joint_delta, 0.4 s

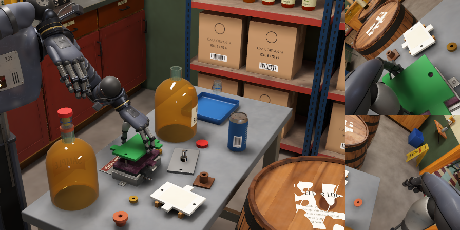R joints 116 13 -80 96 -100 98 -99, 494 34 459, 0 0 -100, 100 0 0, 96, tips 15 -12 123, 21 106 124, 4 106 125, -13 107 122, -28 104 102. L joints -11 33 2 139 13 -91 36, 394 311 110, 1 1 -100, -96 -29 -2, 92, tips 15 7 124, 24 -100 125, 7 -100 125, -10 -43 56, -22 -41 51. Torso joints 817. Camera 1517 -562 987, -65 60 -47, 68 73 0

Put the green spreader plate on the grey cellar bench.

R501500501502501501501500 L375573702526729587351485t500486502i499507502m500507501r500499500l500500500
